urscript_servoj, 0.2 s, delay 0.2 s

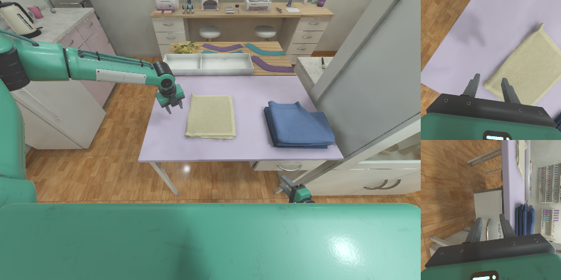R joints 12 78 -88 122 -68 -50 36, 346 -340 805, 85 25 -46, 45 11 89, 40. L joints 102 31 -122 94 88 -58 -87, 656 170 969, 20 1 -98, 49 -87 10, 50. Torso joints 711. Base. Head 0 56. Camera 125 -2 1490, 55 0 -83, 0 -100 0
servoj([0.2141, 1.3541, -1.5274, 2.1354, -1.1901, -0.8685, 0.6266]) # right
rq_move(161) # right
servoj([1.7842, 0.5414, -2.1349, 1.6401, 1.5316, -1.0160, -1.5108]) # left
rq_move(139) # left
set_torso([0.711])
set_base([0.000, 0.000, 0.0000])
set_head([-0.0006, 0.9806])

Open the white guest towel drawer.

servoj([0.1362, 1.4303, -1.5233, 2.1267, -1.1256, -1.0401, 0.7396]) # right
